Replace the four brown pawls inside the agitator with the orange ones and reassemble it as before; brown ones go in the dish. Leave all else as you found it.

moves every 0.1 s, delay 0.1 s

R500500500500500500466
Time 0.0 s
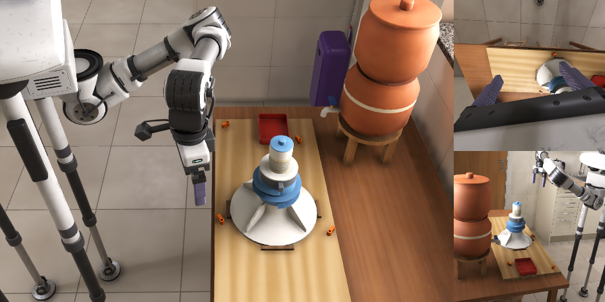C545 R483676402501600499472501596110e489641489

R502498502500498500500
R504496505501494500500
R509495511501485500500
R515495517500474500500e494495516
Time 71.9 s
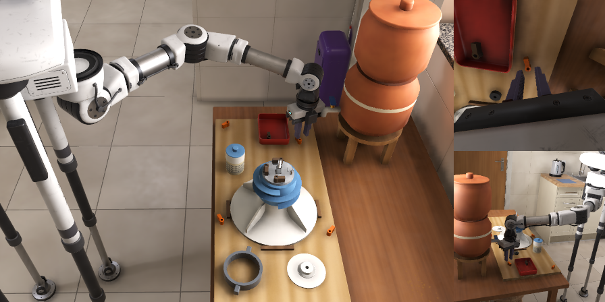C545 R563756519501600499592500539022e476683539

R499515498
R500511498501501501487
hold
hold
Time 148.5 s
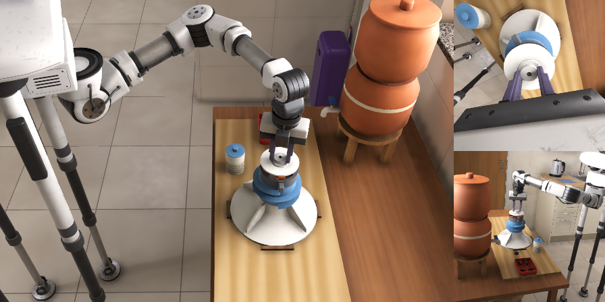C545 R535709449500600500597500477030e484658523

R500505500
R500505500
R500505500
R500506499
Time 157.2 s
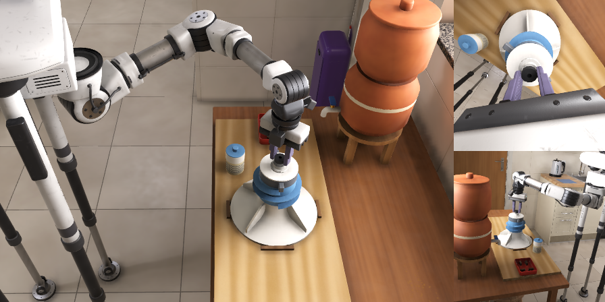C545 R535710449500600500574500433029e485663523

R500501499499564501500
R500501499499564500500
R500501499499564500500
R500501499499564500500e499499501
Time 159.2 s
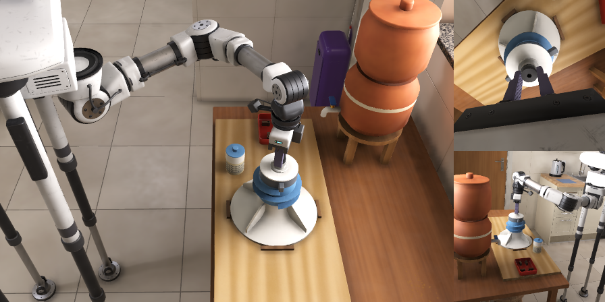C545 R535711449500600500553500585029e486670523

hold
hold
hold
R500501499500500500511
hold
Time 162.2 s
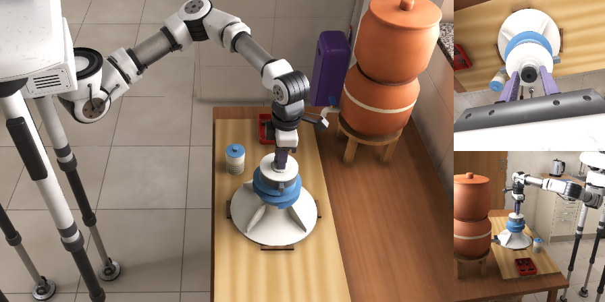C545 R535711449500600500514500401040e482653522

R500500500501436500500e500502501
R500500500500436500500e500502501
R500500500501436499500e500500500
R500500500501436500500
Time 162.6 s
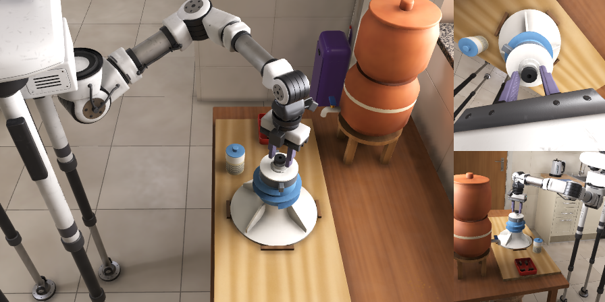C545 R535711449500600500585500447040e482653522

R500500500501436500500
R500500500500449500483
R500500500500473500500
hold
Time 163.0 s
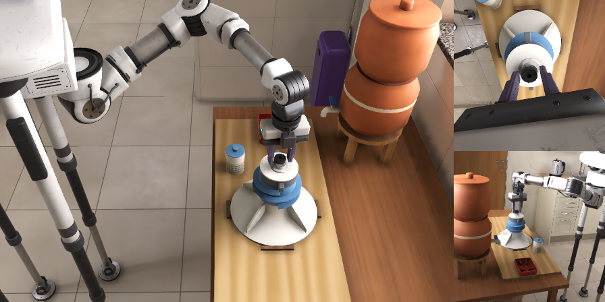C545 R535711449500600500598500522040e481649521

hold
hold
hold
R500500500500513500500e502507502
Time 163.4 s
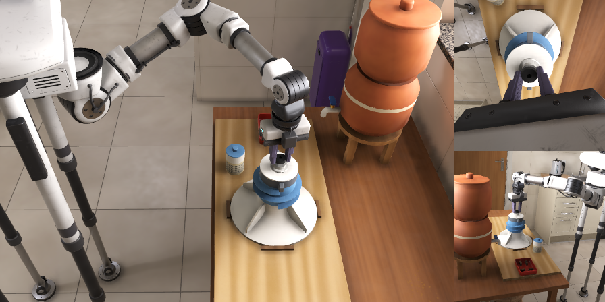C545 R535711449500600500597500524029e481648521

R500500500500537500491
R500500500499556500500
R500500500499563500500
R500500500499564500500
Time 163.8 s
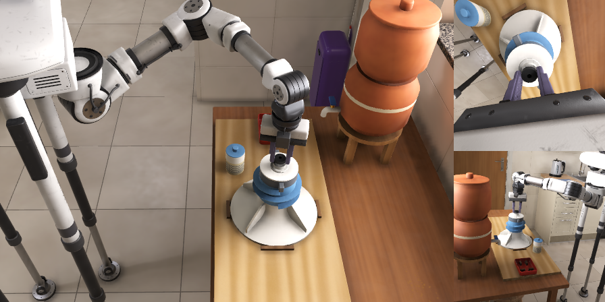C545 R535711449500600500596500471029e482652522

R500500500499565500500
R500500500499565500500
R500500500499564500500
R500500500499564500500
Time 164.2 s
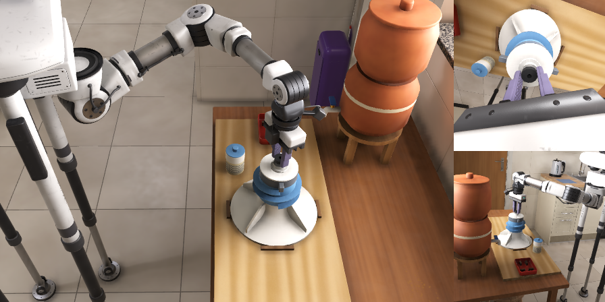C545 R535711449500600500537500407029e484658523

R500500500499564500500
R500500500499564500500
R500500500499564501500e503515501
R500500500499564501500
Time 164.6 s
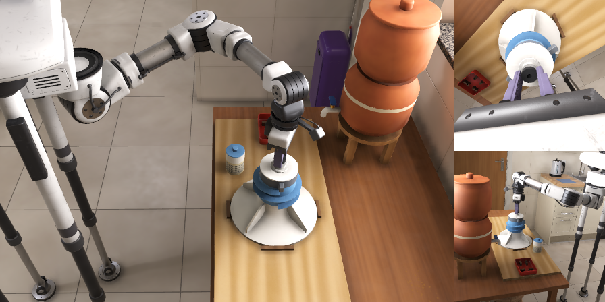C545 R535711449501600501452501412029e485662523

R500500500499564501500
R500500500499565501500
R500500500499565501500
R500500500499564501500e500503501
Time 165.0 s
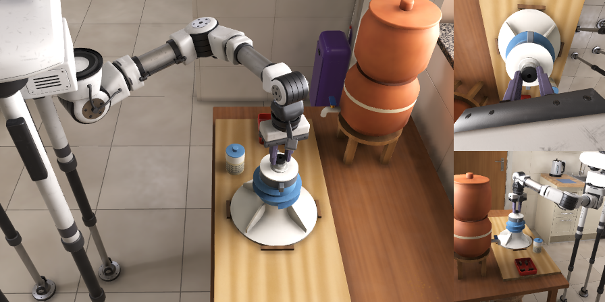C545 R535711449501600501401501483029e486667523

R500500500499564501500e500496499
R500500500499564501500
R500500500500564501500
R500500500500564501500
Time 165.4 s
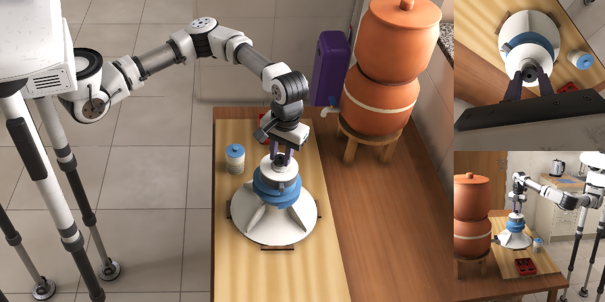C545 R535711449501600500425501566029e486667524

R500500500500565501500e500497499
R500500500500565500500e499491499
R500500500500564500500
R500500500500564500500
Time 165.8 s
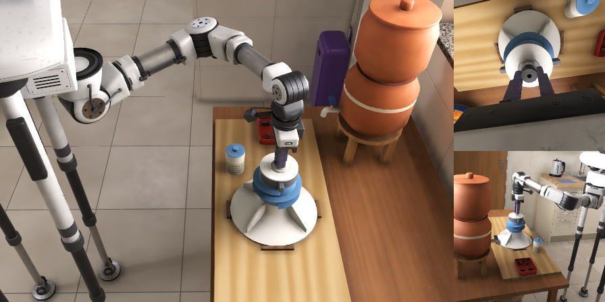C545 R535711449500600500504500600029e486667524

R500500500500564500500
R500500499500551500500
R500500499500528500500
hold
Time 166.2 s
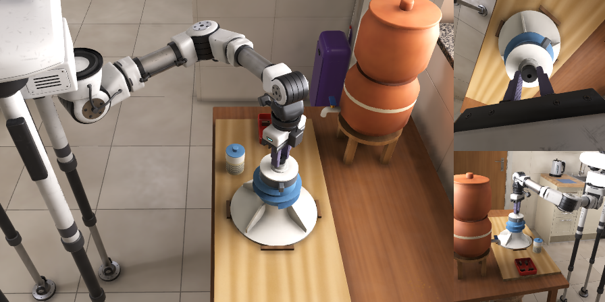C545 R535711449500600500574500568029e486670523

hold
hold
R500500500500500500511
hold
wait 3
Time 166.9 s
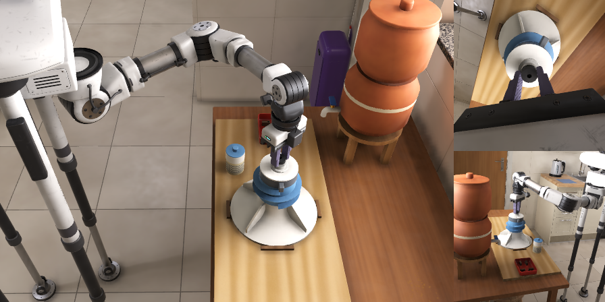C545 R535711449500600500574499567033e486670523

hold
R500500500500486500500
R500500500500463500500
R500500500500444500500
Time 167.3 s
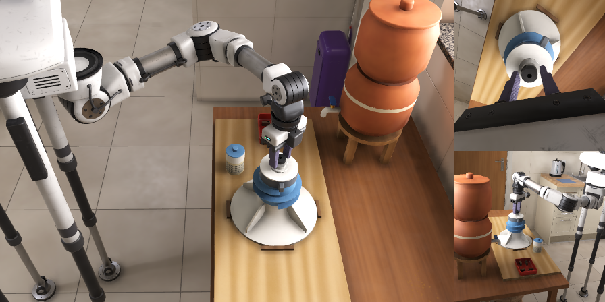C545 R535711449500600500570500571040e486670523

R500500500500437500500
R500500501500436500500
R500500501500436500500
R500500500500436500500
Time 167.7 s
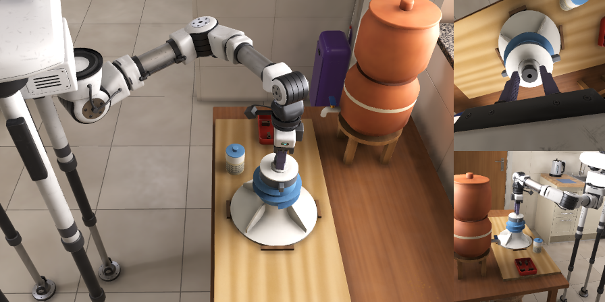C545 R535711449500600500497500600040e486666524

R500500500501436500500
R500500500500437500500
R500500500500437500500
R500500500500436500500
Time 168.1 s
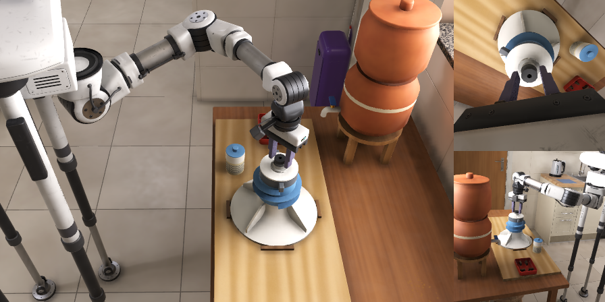C545 R535711449500600500421500561040e485662523

R500499500501436500500
R500500500500436500500
R500500500500436500500
R500500501500436500500
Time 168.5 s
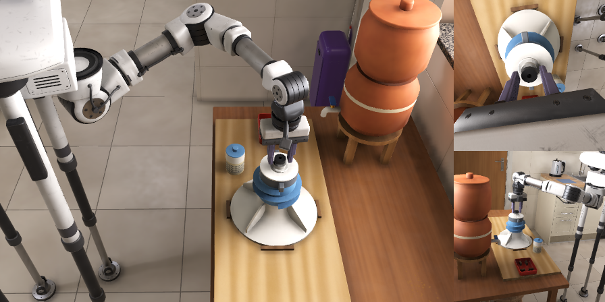C545 R535711449500600500403500477040e483656523

R500499500501436500500e497489498
R500500500501436500500e500500500
R500500499500436500500
R500500500500437500500e500502501
